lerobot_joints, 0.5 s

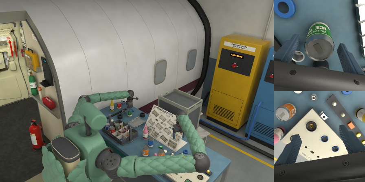R joints 112 55 -105 109 103 -89 -8, 737 -289 241, 0 0 -100, 87 -49 0, 76. L joints 86 53 -88 77 88 -88 -11, 908 485 73, 0 0 -100, -56 -83 0, 76. Torso joints 662. Base. Camera -604 -1103 1447, 63 62 -46, 71 -70 3
{"right_j1.pos": 112.5, "right_j2.pos": 54.7, "right_j3.pos": -105.0, "right_j4.pos": 108.7, "right_j5.pos": 102.9, "right_j6.pos": -88.7, "right_j7.pos": -8.3, "right_grip.pos": 69, "left_j1.pos": 85.8, "left_j2.pos": 52.9, "left_j3.pos": -87.8, "left_j4.pos": 76.6, "left_j5.pos": 87.6, "left_j6.pos": -87.9, "left_j7.pos": -10.5, "left_grip.pos": 69, "t1.pos": 662.3, "forward.pos": 0.0, "left.pos": 0.0, "turn_left.pos": 0.0}

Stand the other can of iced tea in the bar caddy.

{"right_j1.pos": 112.5, "right_j2.pos": 54.7, "right_j3.pos": -105.0, "right_j4.pos": 108.6, "right_j5.pos": 102.9, "right_j6.pos": -88.7, "right_j7.pos": -8.4, "right_grip.pos": 69, "left_j1.pos": 85.8, "left_j2.pos": 52.9, "left_j3.pos": -87.8, "left_j4.pos": 76.6, "left_j5.pos": 87.7, "left_j6.pos": -87.9, "left_j7.pos": -11.1, "left_grip.pos": 41, "t1.pos": 662.3, "forward.pos": 0.0, "left.pos": 0.0, "turn_left.pos": 0.0}
